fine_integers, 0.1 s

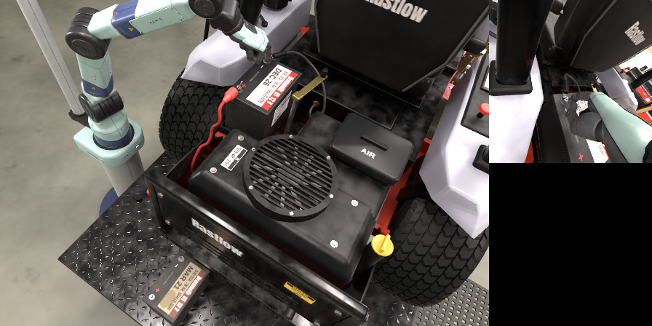R 523 163 1324, 0 0 -100, 70 71 0, 0, tips 32 78 95, 31 107 122, 5 40 64, -10 38 59, -22 37 55. Camera 859 -480 1929, -23 50 -83, 84 54 9
52282,16349,132384,11916,29020,-11,0,3231,7826,9457,3149,10664,12209,543,3998,6410,-1027,3787,5902,-2196,3712,5456

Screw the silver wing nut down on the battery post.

52642,16930,132290,11953,29004,-22,0,3304,7838,9501,2866,10972,12156,540,4000,6400,-1040,3799,5909,-2162,3693,5495
